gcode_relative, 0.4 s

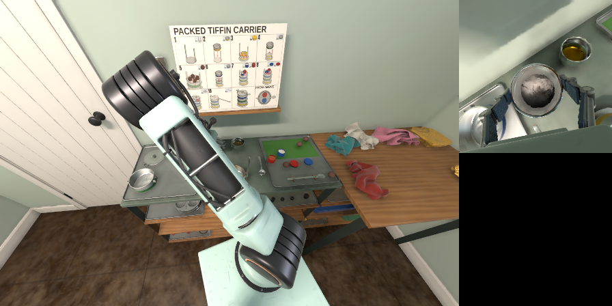R 605 -17 76, 44 -30 -85, -56 -83 0, 111. Base. Head -20 48. Camera -6 108 688, 63 -23 -74, -34 -94 0

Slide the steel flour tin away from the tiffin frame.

G91 G1 X-0.5 Y0.3 Z-0.4 A0.0 B0.0 C0.0 S131.1
